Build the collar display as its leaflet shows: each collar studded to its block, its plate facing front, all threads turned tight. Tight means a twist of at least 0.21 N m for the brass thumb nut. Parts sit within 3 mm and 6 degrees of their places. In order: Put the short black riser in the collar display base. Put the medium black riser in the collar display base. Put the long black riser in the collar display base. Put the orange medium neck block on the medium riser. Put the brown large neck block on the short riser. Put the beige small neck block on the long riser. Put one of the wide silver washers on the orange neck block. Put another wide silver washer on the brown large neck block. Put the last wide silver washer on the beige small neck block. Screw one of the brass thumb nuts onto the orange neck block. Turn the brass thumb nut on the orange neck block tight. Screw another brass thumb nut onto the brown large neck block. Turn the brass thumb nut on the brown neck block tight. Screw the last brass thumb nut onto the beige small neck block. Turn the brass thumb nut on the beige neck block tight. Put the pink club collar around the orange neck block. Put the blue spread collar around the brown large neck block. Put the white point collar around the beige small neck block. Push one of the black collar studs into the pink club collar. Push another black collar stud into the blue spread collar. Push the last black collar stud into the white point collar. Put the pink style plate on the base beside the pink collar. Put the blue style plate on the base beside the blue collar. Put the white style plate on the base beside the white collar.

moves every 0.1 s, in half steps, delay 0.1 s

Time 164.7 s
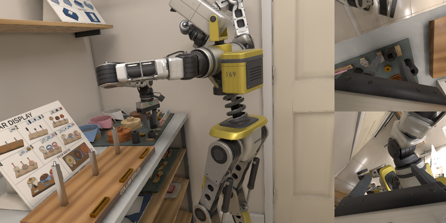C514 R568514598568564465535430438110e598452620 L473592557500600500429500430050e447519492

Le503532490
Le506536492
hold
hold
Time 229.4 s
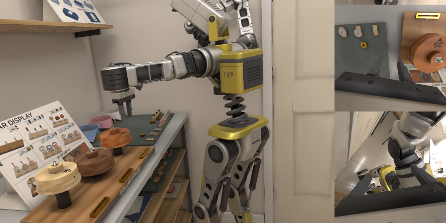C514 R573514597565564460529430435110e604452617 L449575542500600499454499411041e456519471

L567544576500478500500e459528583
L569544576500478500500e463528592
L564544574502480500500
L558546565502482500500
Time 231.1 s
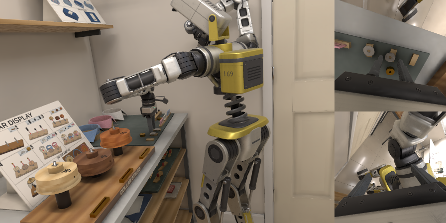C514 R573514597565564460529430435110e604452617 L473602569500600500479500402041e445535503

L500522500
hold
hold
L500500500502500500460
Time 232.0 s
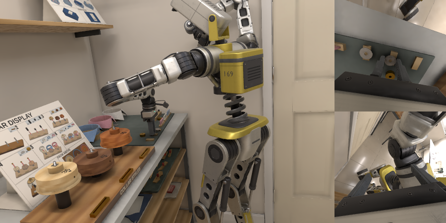C514 R573514597565564460529430435110e604452617 L473606569500600500479500402031e446538503

L492460492
L470448474
L449444451
L438446439
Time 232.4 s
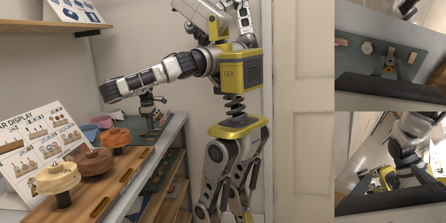C514 R573514597565564460529430435110e604452617 L470599566500600500479500402031e446534499

L436446436
L440448433
L444448429
L453448423
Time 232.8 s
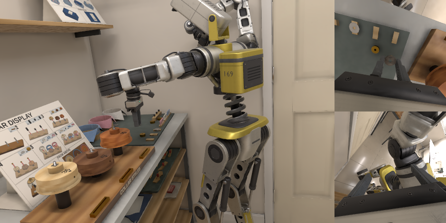C514 R573514597565564460529430435110e604452617 L456586552500600501479501402031e450524480

L463448418
L471448416
L475448411e562480432
L477450411
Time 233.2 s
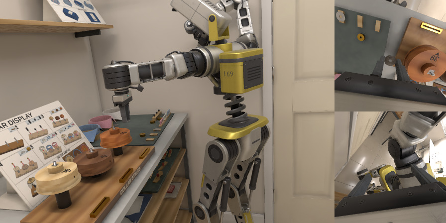C514 R573514597565564460529430435110e604452617 L447575535500600501479501402031e461516464

L477456409
L477470407
L477486415
L485512445
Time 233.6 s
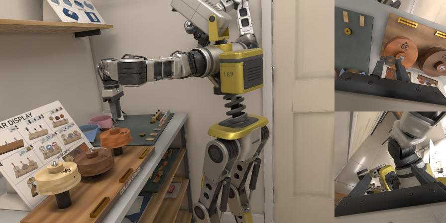C514 R573514597565564460529430435110e604452617 L442565515500600501479501402031e476513451

L493530478
L498524496e500506500
hold
hold
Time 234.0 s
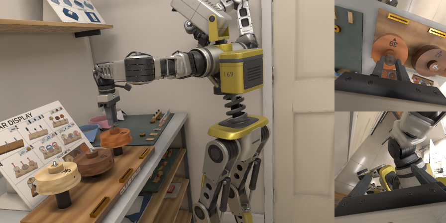C514 R573514597565564460529430435110e604452617 L440569507500600500479500402031e481512448

hold
hold
L498508502
L498516502
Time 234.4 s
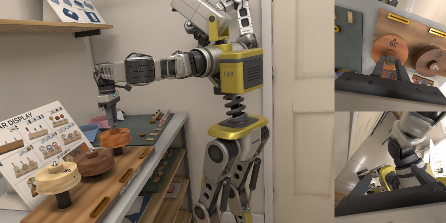C514 R573514597565564460529430435110e604452617 L440569507500600500479500402031e481512448

L498518500
L498514500
L500508500
hold
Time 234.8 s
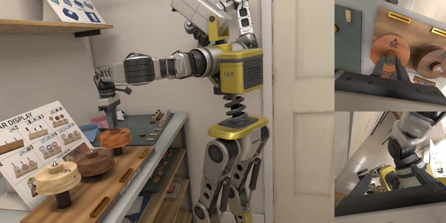C514 R573514597565564460529430435110e604452617 L439573507500600500479500402031e481512448

hold
hold
L500506500
L500512500
hold
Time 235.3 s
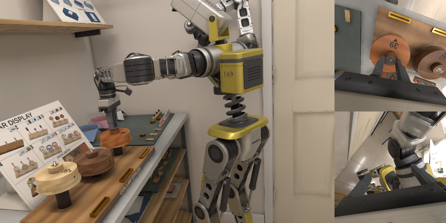C514 R573514597565564460529430435110e604452617 L439574507500600500479500402031e481512448

L500502500500500500511
hold
hold
hold
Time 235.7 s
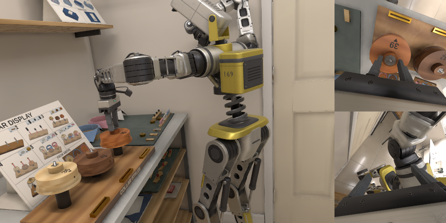C514 R573514597565564460529430435110e604452617 L439575507500600500479500402042e480512449

L500496500
L500478500
L500456506
L506446528
L513450553500500500504
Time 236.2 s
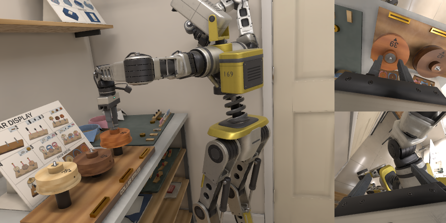C514 R573514597565564460529430435110e604452617 L439570508500600500479500402042e481512448

L521484579
L524520595
L526536601
L528538601
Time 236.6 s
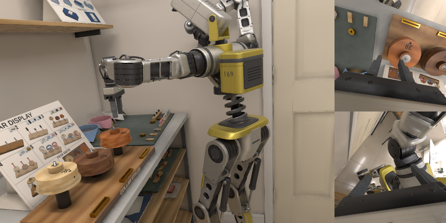C514 R573514597565564460529430435110e604452617 L443566524500600500479500402046e469514456

L530538598
L536536596500500500500
L544536594
L549538589e453526591
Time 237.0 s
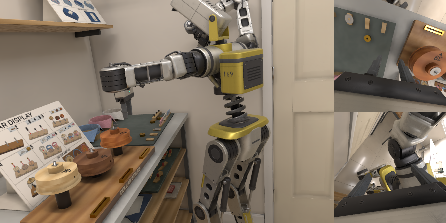C514 R573514597565564460529430435110e604452617 L451574546500600500479500402046e454520474

L555538587e461526594
L557536585
L561536585
L559536585
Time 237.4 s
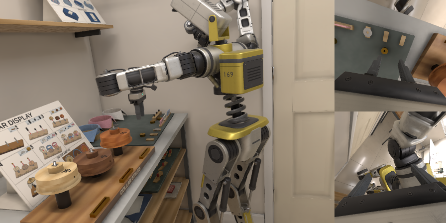C514 R573514597565564460529430435110e604452617 L463582565500600499479499402046e445527495

L557538581
L552540573
L533542544
L511540517
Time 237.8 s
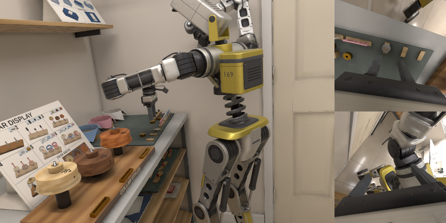C514 R573514597565564460529430435110e604452617 L476591582500600499479499402046e444535518

L502526502
L500508500
hold
hold
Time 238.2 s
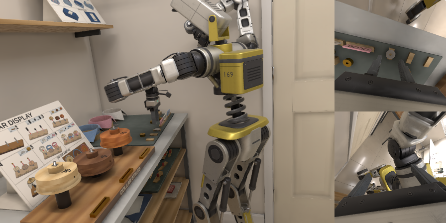C514 R573514597565564460529430435110e604452617 L477597585500600500479500402046e445538520

hold
L502520500
L504540498
L504546498
L500538500e502508498
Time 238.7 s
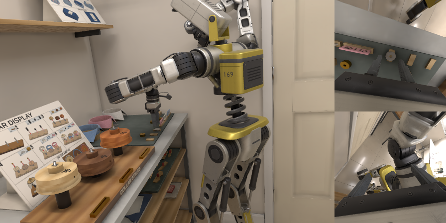C514 R573514597565564460529430435110e604452617 L477601584500600500479500402046e446540520

L500522500
hold
hold
L500498500500500500460
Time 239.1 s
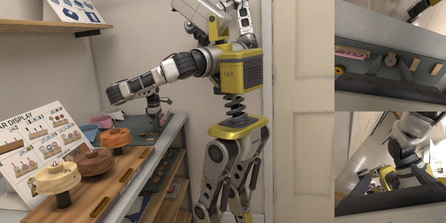C514 R573514597565564460529430435110e604452617 L478606584500600500479500402046e446541520

L500500500500500500460
L500500500500500500466
hold
L500496498
